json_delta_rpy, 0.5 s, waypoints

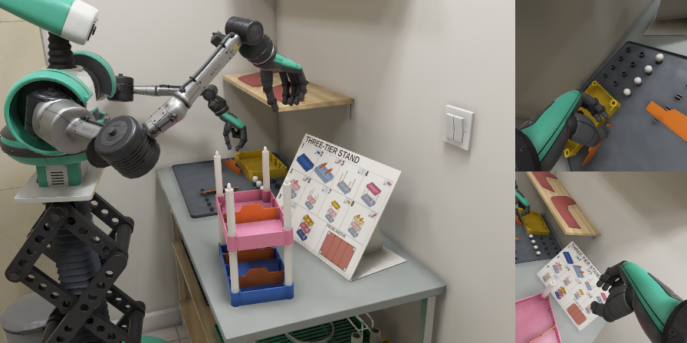R 552 -246 443, 12 11 -99, 75 64 16, 29, tips 15 25 124, 21 69 125, 4 69 125, -12 70 122, -28 72 109. L 495 425 137, -15 0 -99, -98 12 14, 13, tips 15 -33 124, 24 -61 125, 6 -61 125, -10 -40 66, -22 -39 59. Base. Camera 332 -1375 694, 13 93 -34, 99 -15 -4

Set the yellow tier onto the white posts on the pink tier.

{"right": {"position": {"x": 0.2, "y": -0.2, "z": -0.2}, "thumb": {"thumb_x": 0.0, "thumb_y": 0.1, "thumb_z": 0.0}, "index": {"index_x": 0.0, "index_y": 0.0, "index_z": 0.4}, "middle": {"middle_x": 0.0, "middle_y": -0.5, "middle_z": 0.5}, "ring": {"ring_x": 0.0, "ring_y": -0.1, "ring_z": 0.0}, "little": {"little_x": 0.1, "little_y": -0.1, "little_z": 0.0}}, "left": {"position": {"x": 43.4, "y": 67.3, "z": -66.0}, "rotation": {"roll": 1.0, "pitch": 0.0, "yaw": 13.5}, "thumb": {"thumb_x": 0.0, "thumb_y": 0.2, "thumb_z": 0.0}, "index": {"index_x": -0.4, "index_y": -0.7, "index_z": 0.1}, "middle": {"middle_x": 0.1, "middle_y": -0.3, "middle_z": 0.2}, "ring": {"ring_x": -0.5, "ring_y": -0.1, "ring_z": -0.4}, "little": {"little_x": 0.2, "little_y": 0.0, "little_z": 0.0}}, "base": {"forward": 0.0, "left": -0.1, "turn_left": 0.0}}
